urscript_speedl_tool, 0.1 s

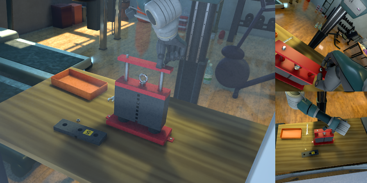R 108 318 732, 0 100 0, 48 0 88, 12, tips 17 28 107, 17 66 108, 6 44 74, -10 40 66, -21 39 60. Base. Camera 1395, 4 49 87, 100 -7 0

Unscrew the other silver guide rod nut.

speedl(in_tool([0.008, -0.002, 0.001, 0.02, -0.05, 2.19]), a=5)
rq_move(224)
set_thumb([0.000, 0.000, 0.000])
set_index([0.000, 0.000, 0.000])
set_middle([0.000, 0.000, 0.000])
set_ring([0.000, 0.000, 0.000])
set_little([0.000, 0.000, 0.000])
set_base([0.000, 0.000, 0.00])
